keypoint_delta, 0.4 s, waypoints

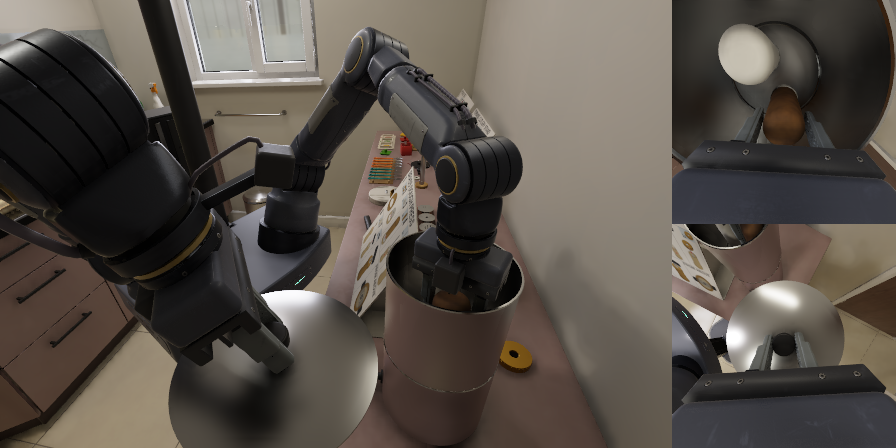R -70 243 201, 35 93 14, 36 0 -93, 31. L 147 371 343, 0 100 0, 77 0 -64, 58. Base. Camera 1445, -3 52 85, 100 5 0

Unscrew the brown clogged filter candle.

R500500500511499471489499529 L500501500437499472562499528 B500500500
